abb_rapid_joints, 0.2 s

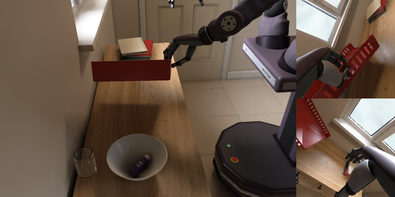R joints -39 3 -6 120 -52 45 61, 528 -80 357, 0 0 -100, 100 0 0, 114, tips 15 -24 137, 21 109 141, 4 109 141, -13 110 136, -28 111 118. L joints 1 10 -6 126 -49 -12 -12, 629 286 231, 45 18 -87, -71 66 -23, 0, tips 22 -55 131, 26 -69 144, 4 -57 144, -12 -52 136, -27 -51 120. Torso joints 525. Camera 746 1143 694, -1 -82 -57, -100 4 -3
T_ROB_R: MoveAbsJ [-39.1,3.4,-5.7,119.7,-51.6,45.2,60.6], vmax, fine, tool0;
T_ROB_R: g_MoveTo 114.2;
T_ROB_R: Set_thumb [15.1,-24.4,137.4];
T_ROB_R: Set_index [21.1,109.2,140.6];
T_ROB_R: Set_middle [3.9,109.5,140.5];
T_ROB_R: Set_ring [-12.6,110.0,135.9];
T_ROB_R: Set_little [-28.1,111.1,118.2];
T_ROB_L: MoveAbsJ [1.3,9.8,-5.7,126.0,-49.1,-11.7,-12.5], vmax, fine, tool0;
T_ROB_L: g_MoveTo 0.0;
T_ROB_L: Set_thumb [21.6,-55.3,130.8];
T_ROB_L: Set_index [25.8,-69.4,143.9];
T_ROB_L: Set_middle [4.2,-56.9,144.1];
T_ROB_L: Set_ring [-12.0,-51.8,136.4];
T_ROB_L: Set_little [-27.5,-51.2,119.9];
Set_torso [525.1];

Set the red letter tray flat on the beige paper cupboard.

T_ROB_L: MoveAbsJ [-6.6,13.2,-8.7,128.4,-28.6,-17.7,-19.7], vmax, fine, tool0;
T_ROB_L: Set_thumb [16.2,-75.5,117.7];
T_ROB_L: Set_index [24.7,-56.5,141.1];
T_ROB_L: Set_middle [4.7,-44.9,137.9];
T_ROB_L: Set_ring [-11.4,-45.4,133.1];
T_ROB_L: Set_little [-26.7,-46.2,117.9];
